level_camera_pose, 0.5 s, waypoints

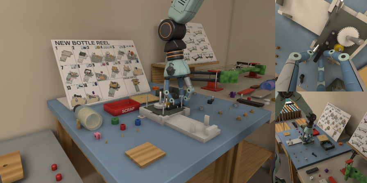R 153 201 603, 13 98 -15, -57 20 79, 22, tips 0 -22 147, 13 8 145, -16 9 146. Base. Camera 243, 0 26 97, 100 1 0
R538550401513598485443520579022t500500500i500500500m500500500 B500500500

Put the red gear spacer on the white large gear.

R536535398512598485442519580028t500500499i507503502m498501501 B499500500
